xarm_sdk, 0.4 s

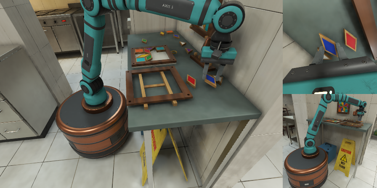R 715 -454 903, 0 0 -100, -92 39 0, 39. Camera 396 -921 1232, 4 78 -63, 99 -10 -6
arm.set_servo_cartesian([714.7, -453.9, 903.2, 179.9, 0.2, -113.1])
arm.set_gripper_position(303)

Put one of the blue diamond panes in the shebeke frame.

arm.set_servo_cartesian([667.3, -381.9, 926.4, 179.9, 0.2, -100.4])
arm.set_gripper_position(228)
